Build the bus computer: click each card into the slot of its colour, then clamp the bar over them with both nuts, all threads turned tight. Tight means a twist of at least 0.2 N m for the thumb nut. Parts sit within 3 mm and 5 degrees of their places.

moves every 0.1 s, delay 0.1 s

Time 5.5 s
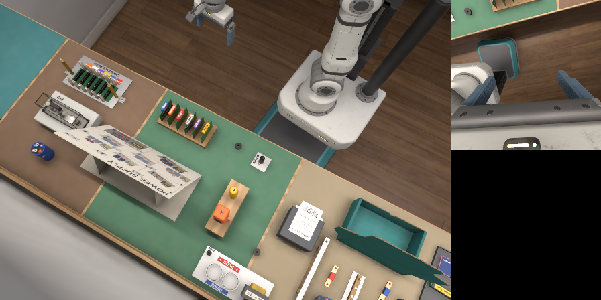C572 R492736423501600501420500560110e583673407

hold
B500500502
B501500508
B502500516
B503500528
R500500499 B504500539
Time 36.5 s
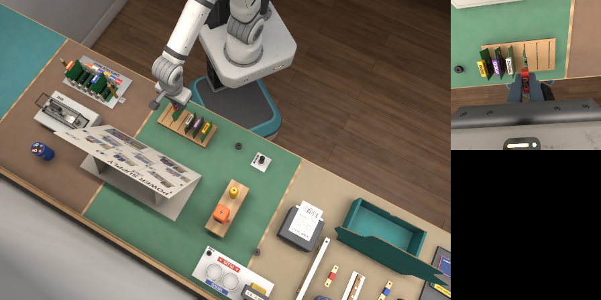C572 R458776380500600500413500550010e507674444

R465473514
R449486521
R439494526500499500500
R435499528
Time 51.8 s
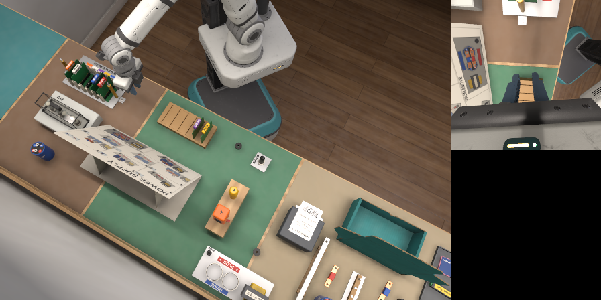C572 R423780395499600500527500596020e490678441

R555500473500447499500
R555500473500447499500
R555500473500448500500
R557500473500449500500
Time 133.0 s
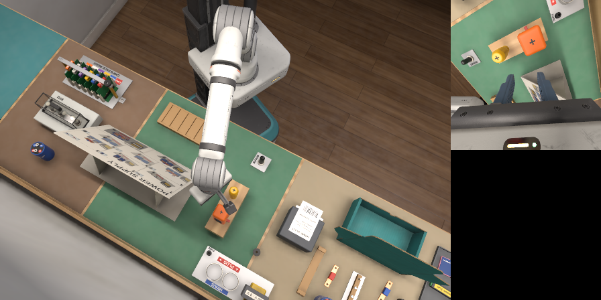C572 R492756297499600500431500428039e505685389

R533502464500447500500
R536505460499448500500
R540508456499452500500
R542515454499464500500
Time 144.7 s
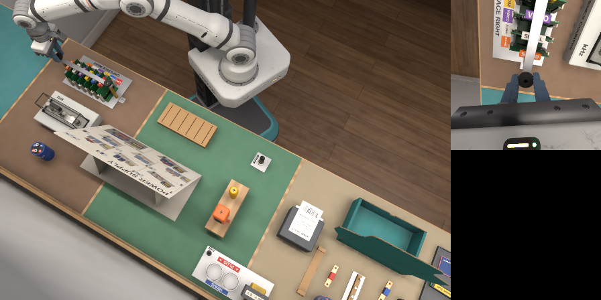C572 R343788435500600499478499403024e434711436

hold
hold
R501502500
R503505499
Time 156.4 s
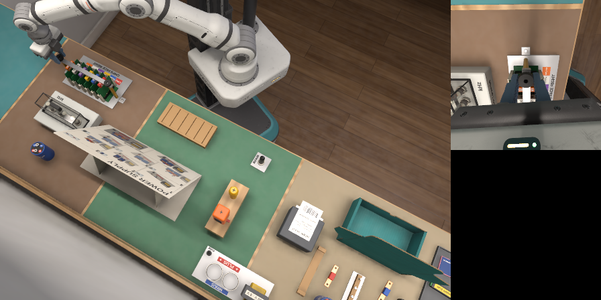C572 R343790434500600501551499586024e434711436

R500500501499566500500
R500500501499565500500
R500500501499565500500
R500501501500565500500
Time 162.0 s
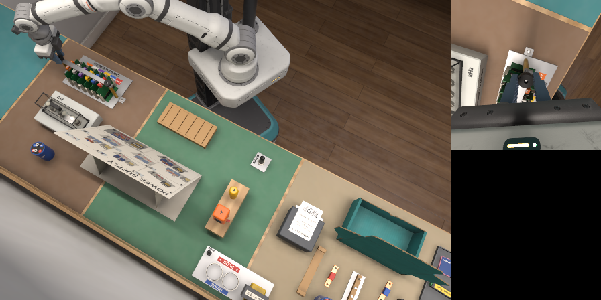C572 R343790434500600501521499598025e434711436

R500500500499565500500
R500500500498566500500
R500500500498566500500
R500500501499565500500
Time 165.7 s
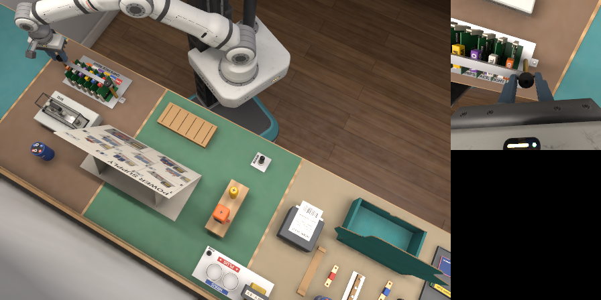C572 R343790434500600500400500502031e434711436

R500500500501435500500
R500499499501434501500
R501499500500434501500
R500500500500443500490
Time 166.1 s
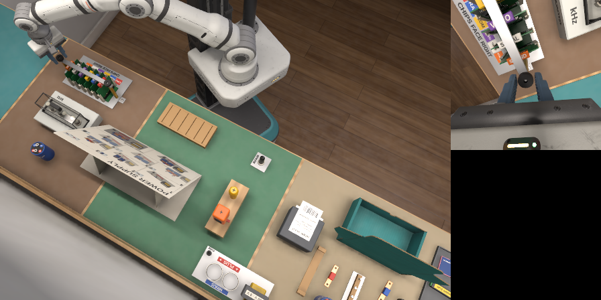C572 R343790434500600500436500423031e434711436

R500500500500485500500
R500500500500531500500
R501499500500559500500
R501499500499565500500
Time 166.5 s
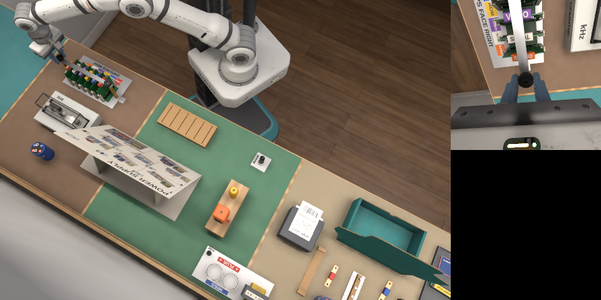C572 R343790434500600500440500420024e434711436

R501500500499566500495
R500500499499566499500
R500500499499565499500
R500500499499565499500
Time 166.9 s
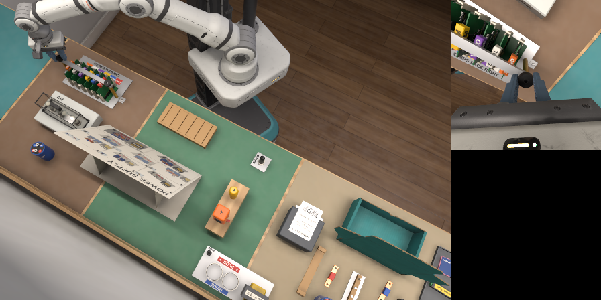C572 R343790434500600500400500498024e434711436

R500500499499565500500
R499500499499565500500
R499500499499565499500
R499500500499566499500
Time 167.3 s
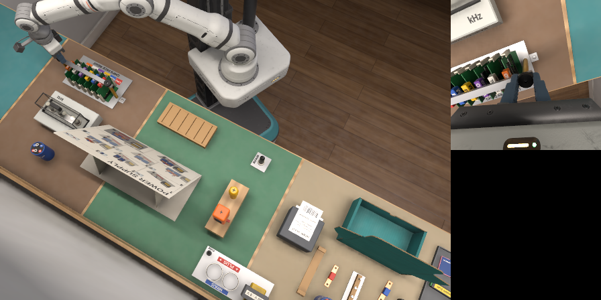C572 R343790434500600501436499577024e434711436

R499500500499566500500
R499500500499565500500
R499500500499565500500
R499500500499565500500
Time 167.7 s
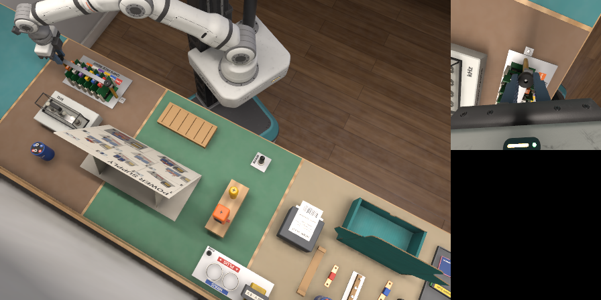C572 R343790434500600501520499598024e434711436

R499500501499566500500
R499500501499566500500
R499500501499566500500
R499500501499565500500
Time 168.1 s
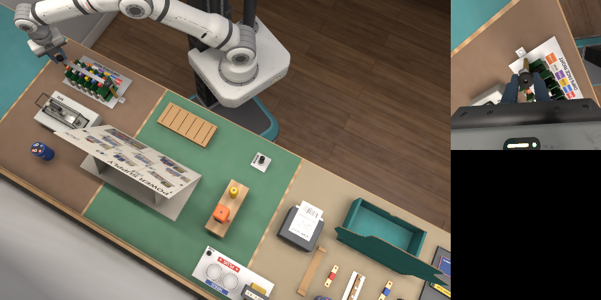C572 R343790434501600500589499545024e434711436

R499500501499565500500
R500500501500565500500
R500500501500566500500
R500500501500566500500
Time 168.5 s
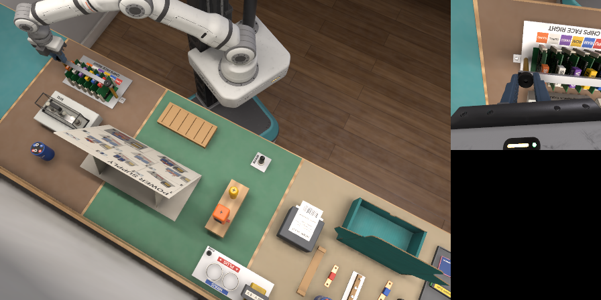C572 R343790434500600500591500458024e434711436

R500500501499565499500
R501500501499561499500
R501500501499540499500
R501500501500517500500
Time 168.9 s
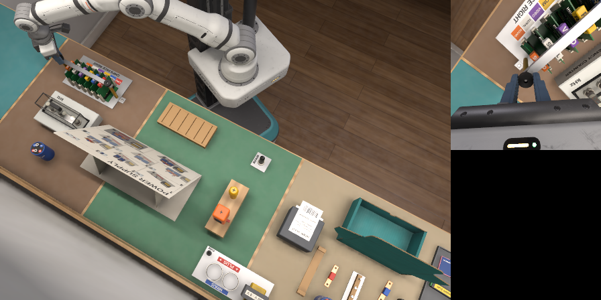C572 R343790434500600500528500404024e434711436

hold
hold
R501500501500476500510
R501500501500451500507
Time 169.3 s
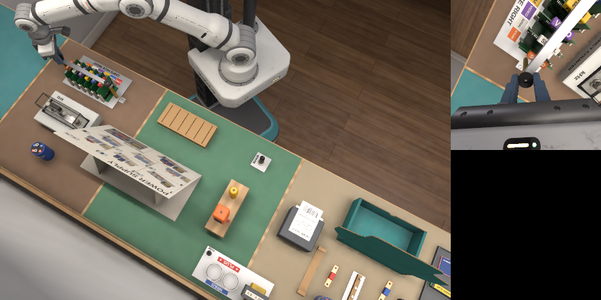C572 R343790434500600500523500403024e434711436

R501500501500437500500
R501500501500435500500
R500499499500436500500
R500499499501436501500
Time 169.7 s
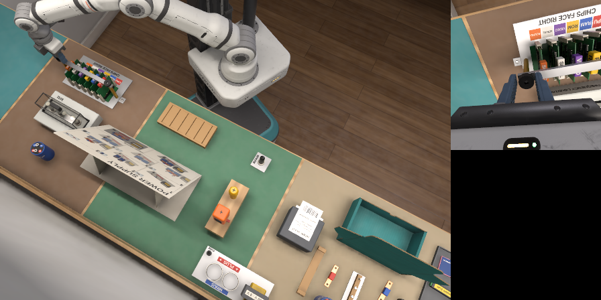C572 R343791434500600500588500452031e434711436

R500500500501436501500
R500500500500436500500
R500500500500437500500
R500500500500437500500
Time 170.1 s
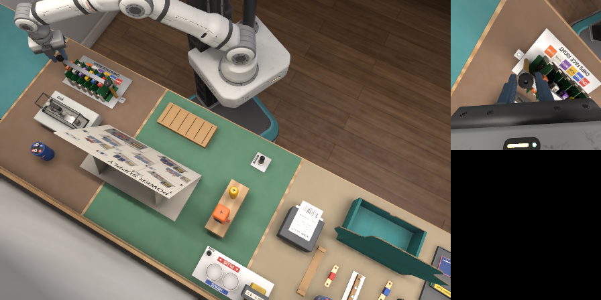C572 R343790434500600500593500537031e434711436

R501499500501437501500
R500500500501436501500
R500500499501436500500
R500500500500436500500
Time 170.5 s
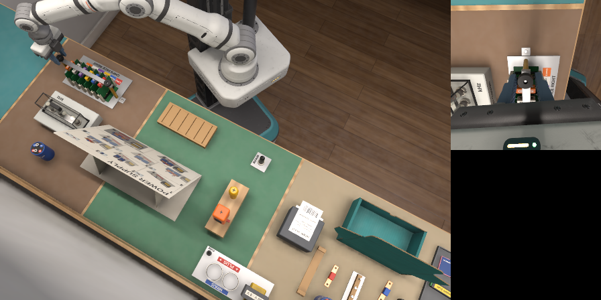C572 R343791434500600500531500595031e434711436

R500500500500437500500
R500500500500437501500
R500500500501436501500
R500499499501436501500
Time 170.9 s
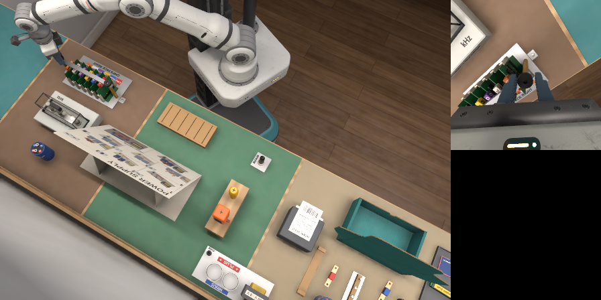C572 R343791434500600500447500585031e434711436

R500499500501436500500
R500500500501437500500
R500500500500437500500
R501500500500444501487
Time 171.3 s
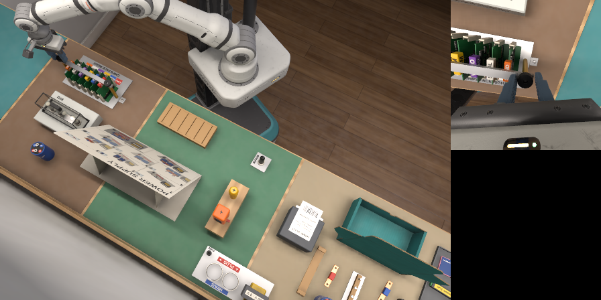C572 R343791434500600500401500514031e434711436

R500500500500483500500
R500500500500527500500
R500500500500554500500
R500500500500560500500
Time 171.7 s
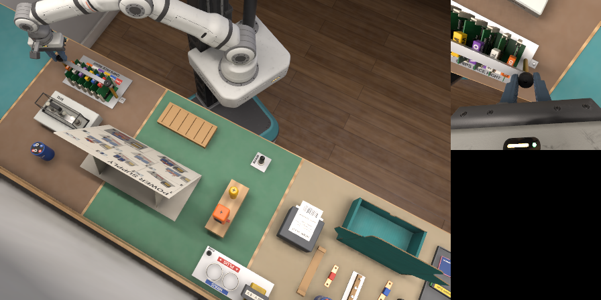C572 R343790434500600500400500507025e434711436

R500500500500561500500
R499500500499561500491
R499500500499560500500
R499500500499560500500
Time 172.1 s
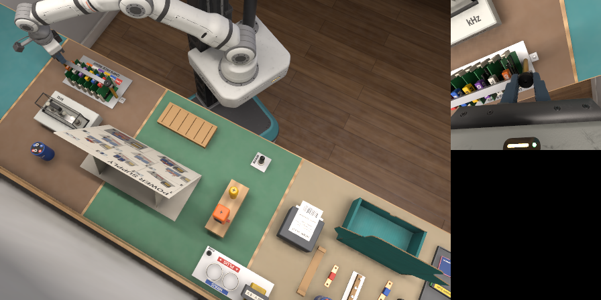C572 R343790434500600500438500579024e434711436

R499500500499560500500
R499500500499560499500
R499500500499560499500
R499499500499560500500
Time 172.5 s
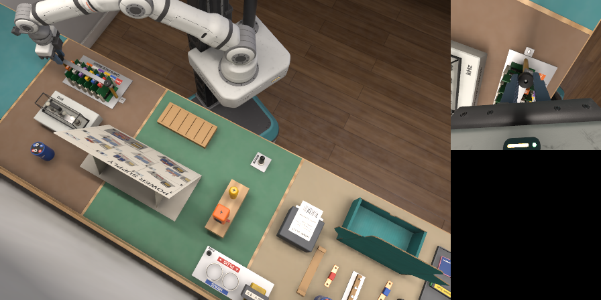C572 R343791434500600501515499599024e434711436

R499499501499561500500
R499499501499561500500
R499499501499560500500
R499499501499560500500
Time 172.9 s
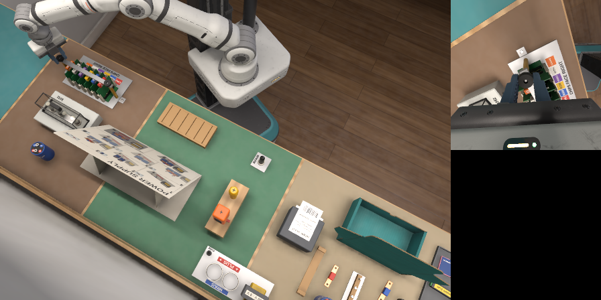C572 R343791434501600501584499555024e434711436

R499499501499560500500
R500499501500561500500
R500499501500561500500
R500499501500561500500
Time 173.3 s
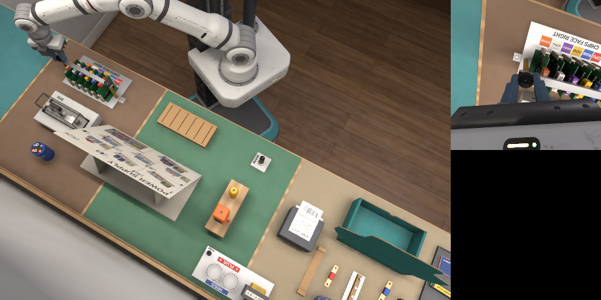C572 R343791434500600500597500476024e434711436

R500499501499561500500
R500499500499557500500
R500499500500539500500
hold
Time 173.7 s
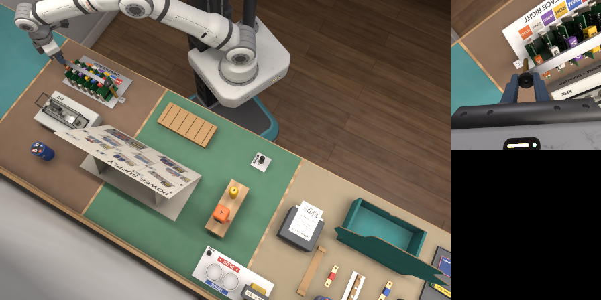C572 R343791434500600500552500415024e434711436

R500499500500504500500
hold
hold
R500499500500501500515
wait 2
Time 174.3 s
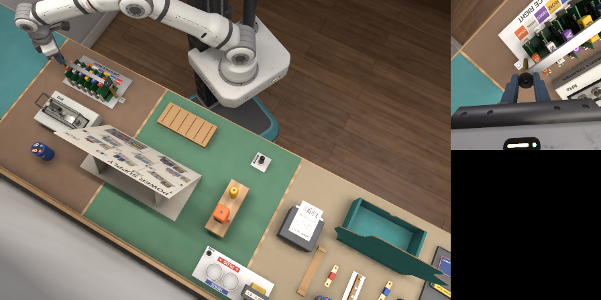C572 R343791434500600500546500411024e434711436

R500500500
hold
hold
hold
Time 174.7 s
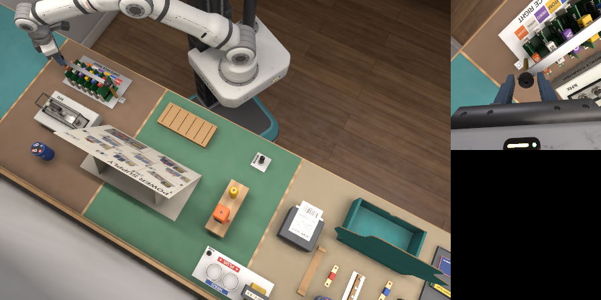C572 R343790434500600500546500411039e434711436

hold
R500488500
R501474500
R504457500
R509448500
R519445500
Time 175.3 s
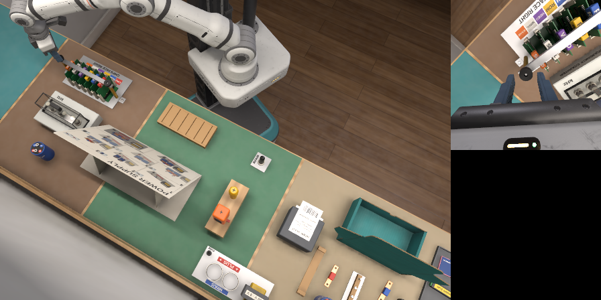C572 R344782434500600500546500411039e436709436

R528449500
R529460500
R522472500
R512486500
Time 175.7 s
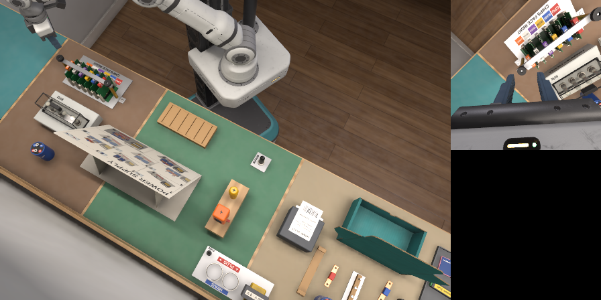C572 R353762434499600500546500411039e446698436

hold
hold
hold
hold
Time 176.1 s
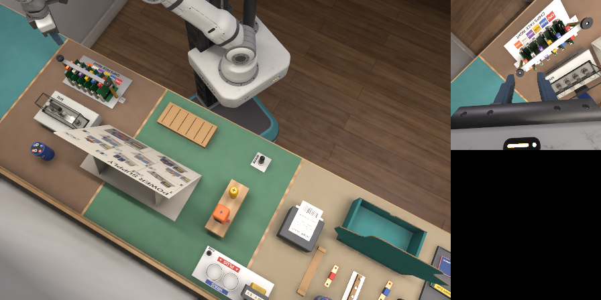C572 R356758434500600500546500411039e449696436

hold
hold
hold
hold
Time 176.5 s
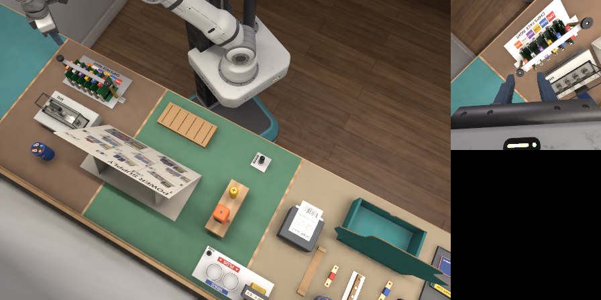C572 R356758434500600500546500411039e449696436

hold
hold
hold
hold
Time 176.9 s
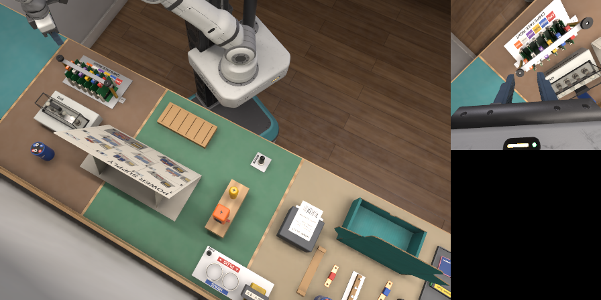C572 R356758434500600500546500411039e449696436

done
